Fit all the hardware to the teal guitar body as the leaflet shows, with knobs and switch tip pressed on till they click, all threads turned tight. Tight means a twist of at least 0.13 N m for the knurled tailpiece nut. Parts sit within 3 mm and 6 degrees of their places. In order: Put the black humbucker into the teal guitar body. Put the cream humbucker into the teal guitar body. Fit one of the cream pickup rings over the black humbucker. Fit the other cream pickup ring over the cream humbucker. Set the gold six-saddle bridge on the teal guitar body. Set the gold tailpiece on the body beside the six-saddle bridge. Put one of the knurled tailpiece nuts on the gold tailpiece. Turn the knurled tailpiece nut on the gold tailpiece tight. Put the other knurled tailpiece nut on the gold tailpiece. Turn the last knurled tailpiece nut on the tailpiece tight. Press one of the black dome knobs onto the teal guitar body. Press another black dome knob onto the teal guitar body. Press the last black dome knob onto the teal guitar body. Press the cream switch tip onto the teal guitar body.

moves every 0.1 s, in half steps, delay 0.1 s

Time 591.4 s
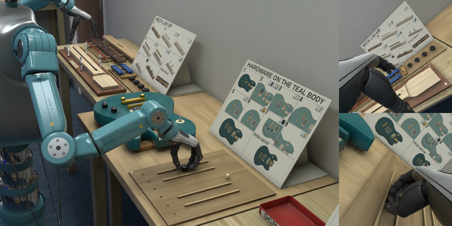C525 R511685553500600500596500528019t515530624i524564625m506564625e424654520 L408630730500600500415500448096t515512623i521394624m504394625e323611739

Rt500504500i500495500m500495500
Rt499500500i500499500m501500500
Rt500508498i500497499m500498499
Rt501515495i499494497m500495497
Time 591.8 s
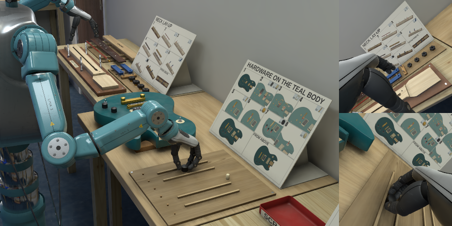C525 R511685553500600500596500528017t515531625i524562626m506563625e424654520 L408630730500600500415500448096t515512623i521394624m504394625e323611739

Rt502520493i498491497m499491496
hold
R500486500t501515495m500492497
R500462500t501511497i499492498m500493498
